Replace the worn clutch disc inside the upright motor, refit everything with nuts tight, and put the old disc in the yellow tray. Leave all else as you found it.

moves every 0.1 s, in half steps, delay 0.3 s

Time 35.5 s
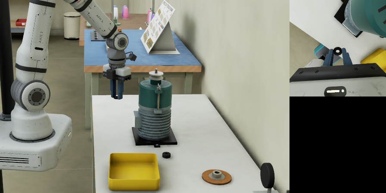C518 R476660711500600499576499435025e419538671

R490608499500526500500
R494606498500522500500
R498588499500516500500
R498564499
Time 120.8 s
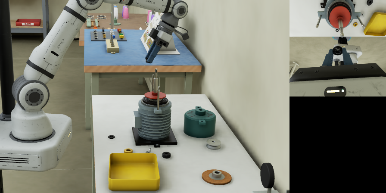C518 R505620718455588488526500403027e452552683

R435582525500446500500
R442588521500444500500
R451596517502442501500
R459600513502442501500
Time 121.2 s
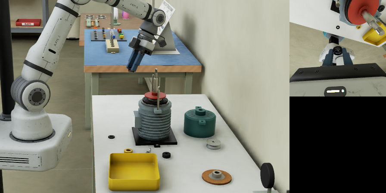C518 R488633724462588473558500419027e442548688

R465602513500442500500
R472604511500444500500
R476606510500446500500
R484608506502450501500
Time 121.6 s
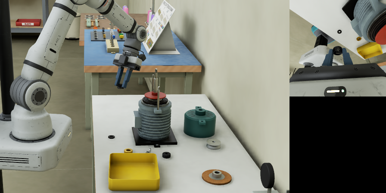C518 R478653728476588460586500449027e439549695

R488608505502452499500
R491606504501458498500
R493602502500464500500
R498586501500476500500
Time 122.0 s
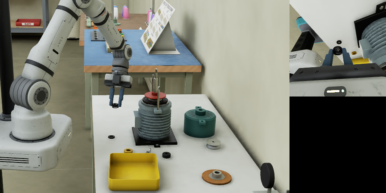C518 R474679729494588453599500489027e440557708

R500564500502486501500
R500536500
R500514500501498498515
hold
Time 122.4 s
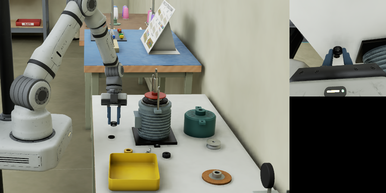C518 R473695730503588453600500507027e443564716

hold
hold
R500500500
hold
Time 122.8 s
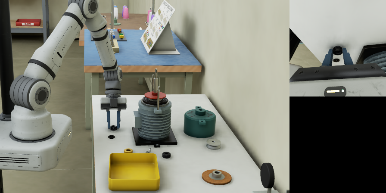C518 R473698730505588453600500509033e444566719

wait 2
R500476500
R500450500500504500503
R501420498500516500500
R503404497499530502500
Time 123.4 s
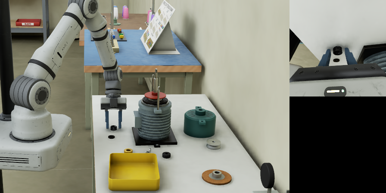C518 R473698730505588453600500509042e444566719

R509392496499540502500
R512390495500546500500
R516392494500550500500
R521394491500554500500
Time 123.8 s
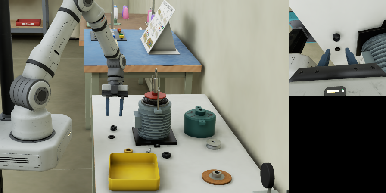C518 R473681729497588453600500495045e440559711

R530394490499558502500
R537396488499560502500
R544400483498562499500
R549404481498562499500
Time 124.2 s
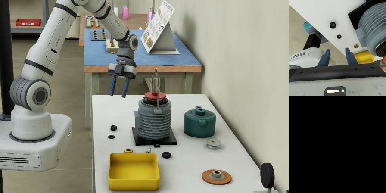C518 R477659728481589457591500459045e438551700

R556410479500560500500
R565414477499560502500
R574422473499556502500
R581432471498552499500
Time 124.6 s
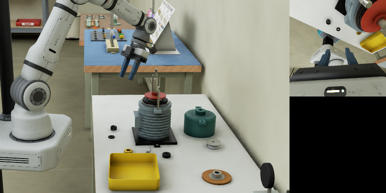C518 R486638725465588469566500425045e440549691

R588450469498548499500
R588468469500542500500
R572498475500532500500
R547526482500520500500
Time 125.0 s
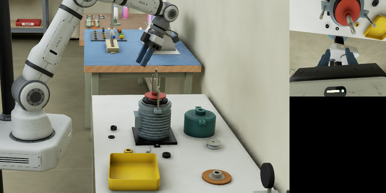C518 R504621719455588487528500404045e450551684

R521558493498510499500
R509584498
R502602501
R500604500
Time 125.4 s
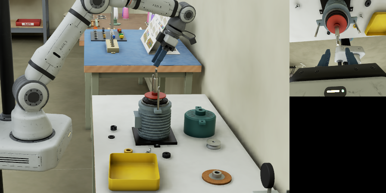C518 R514626715453588495512500401045e458556683

R500590500
R500568500
R500544500502502501500
R498526499502504501473
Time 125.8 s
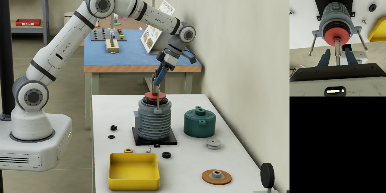C518 R515644715453588494512500401045e461559684

R500510500501502498500
R500502500499498498500
hold
hold
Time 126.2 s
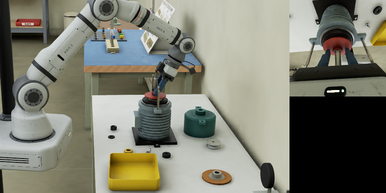C518 R515653715453588496510500401043e465562685

hold
hold
R500476500
R500450500
R500418500
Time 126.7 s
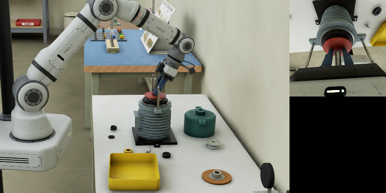C518 R515653715454588495511500401030e464561685

R498398499
R500388500
R499392502
R495410509499494502500
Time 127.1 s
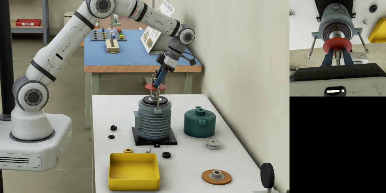C518 R515641715454589494511500401030e462559684

R487432523499488502500
R473456552500478500500
R459474578502470501500
R451496592500462500500
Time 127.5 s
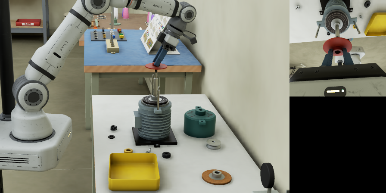C518 R514621716454588493514500401030e457556683

R452516595500458500500
R453538591500456500500
R457552585499452502500
R463570573500450500500
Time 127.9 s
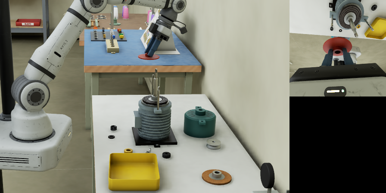C518 R506617732457588483536499407030e454556691

R470584560502448501500
R478598540502448501500
R487604525500448500500
R495608511500448500500
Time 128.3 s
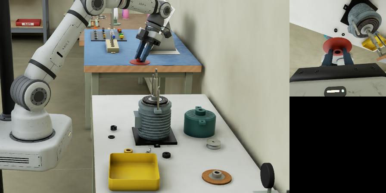C518 R497629749465588469566499425030e452560703

R499608504500448500500
R502610499500450500500
R500610500500452500500
R500608500502454501500
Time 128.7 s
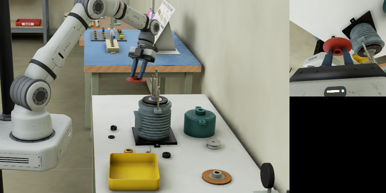C518 R495651753478588458589500455030e450565712

R500608500502456501500
R500608500501460498500
R500604500501466498500
R500586500500478500500
